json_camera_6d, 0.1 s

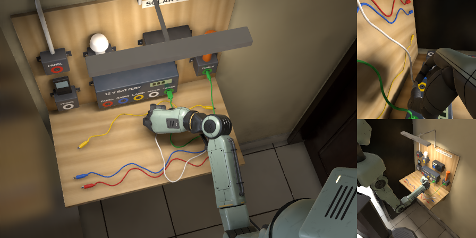R -67 -22 1567, -27 -38 88, -96 21 -20, 4, tips 22 39 128, 24 70 130, 8 54 75, -14 52 68. Base. Camera 2405, 7 -43 -90
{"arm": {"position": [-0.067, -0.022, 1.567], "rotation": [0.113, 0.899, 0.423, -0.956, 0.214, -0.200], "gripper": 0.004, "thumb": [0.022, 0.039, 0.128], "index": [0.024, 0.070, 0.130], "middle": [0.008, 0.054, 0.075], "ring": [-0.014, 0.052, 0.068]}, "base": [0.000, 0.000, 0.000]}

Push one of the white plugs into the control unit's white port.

{"arm": {"position": [-0.072, -0.039, 1.574], "rotation": [0.133, 0.895, 0.426, -0.958, 0.226, -0.176], "gripper": 0.000, "thumb": [0.023, 0.043, 0.126], "index": [0.025, 0.066, 0.129], "middle": [0.008, 0.054, 0.075], "ring": [-0.014, 0.052, 0.068]}, "base": [0.000, 0.000, 0.001]}
